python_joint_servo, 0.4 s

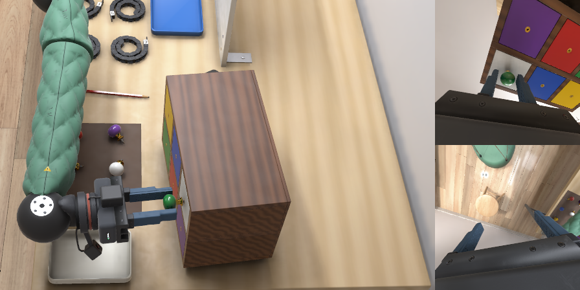R joints 107 27 -85 122 -71 93 -84, 541 48 400, 0 0 -100, 0 100 0, 110. L joints 63 39 -74 78 -19 -100 105, 988 466 164, 46 89 0, -88 45 -16, 39. Torso joints 678. Camera 1497 42 1222, -42 43 -80, 61 79 10
right.servo_j([1.864, 0.467, -1.475, 2.125, -1.236, 1.624, -1.463])
right.gripper.move(0.110)
left.servo_j([1.101, 0.680, -1.294, 1.370, -0.336, -1.750, 1.840])
left.gripper.move(0.039)
torso.move(0.678)

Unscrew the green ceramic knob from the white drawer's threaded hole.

right.servo_j([1.866, 0.467, -1.473, 2.127, -1.233, 1.625, -1.461])
left.servo_j([1.245, 0.701, -1.529, 1.375, -0.177, -1.780, 0.990])
left.gripper.move(0.044)
torso.move(0.676)
